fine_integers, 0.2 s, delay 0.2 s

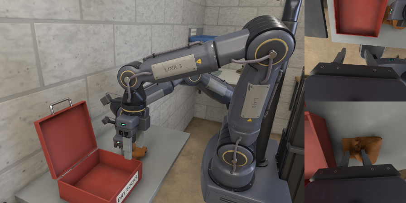R 468 186 841, 2 -21 -98, 5 -98 21, 36. L 340 368 1002, 0 0 -100, -1 -100 0, 58. Base. Camera 82 844 1355, 37 -86 -35, -91 -40 3
46844,18588,84150,29260,710,148,3585,34048,36792,100178,-31404,184,78,5829,0,0,0

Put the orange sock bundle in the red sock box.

46511,18226,87644,29947,733,108,4085,34503,35862,99770,-31402,185,80,5829,3,-2,1
